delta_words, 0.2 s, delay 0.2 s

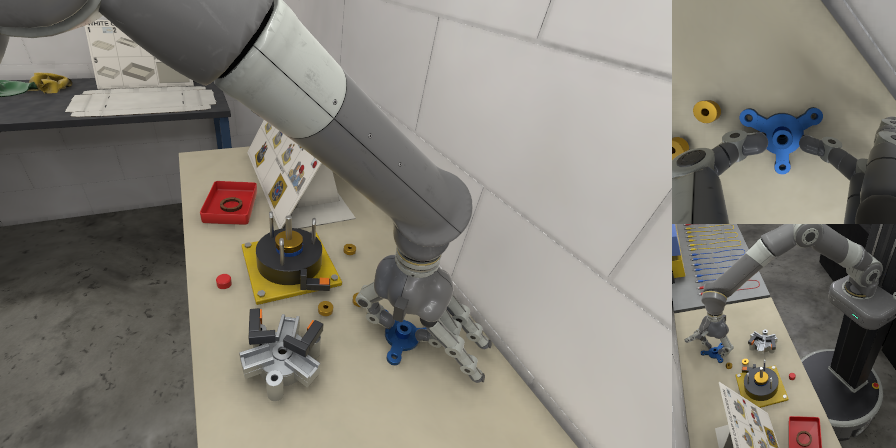R 151 505 386, 10 99 10, 89 -4 -46, 37, tips 0 -32 157, 30 123 159, 0 29 160, -30 123 158. Camera 523, 4 60 80, 100 -7 0

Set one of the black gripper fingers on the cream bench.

R left 2 up 15 away 1 tipaway 0 open 1t500499500i500503497m500500500r500502499
